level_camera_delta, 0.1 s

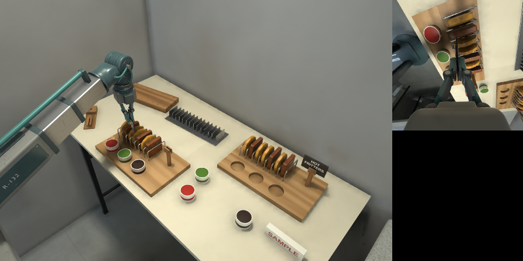R -256 687 882, 0 100 1, 85 0 53, 3. Base. Camera 1636, 0 65 76, 100 0 0

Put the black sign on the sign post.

R563495455499488500497 B500500500
